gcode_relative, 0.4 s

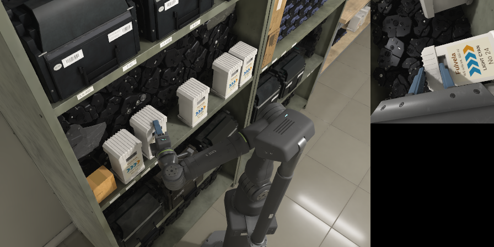R 82 415 192, 97 26 0, 0 0 -100, 37. Camera -720 351 1141, 65 -4 -76, -5 -100 0

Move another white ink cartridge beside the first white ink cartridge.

G91 G1 X-3.2 Y3.5 Z-25.2 A0.0 B0.0 C0.0 S27.5
